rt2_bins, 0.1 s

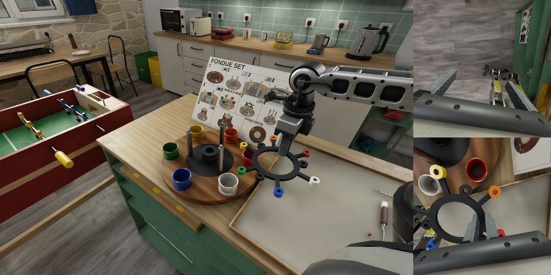R 331 -467 146, 0 0 -100, 26 -96 0, 15. L 330 329 286, 0 0 -100, 0 -100 0, 110. Base. Head -34 37. Camera 112 -49 506, 66 -45 -61, -56 -83 0

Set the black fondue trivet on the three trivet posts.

0 137 133 136 128 128 113 255 128 128 128 128 128 128 0 128 128 128 128 128
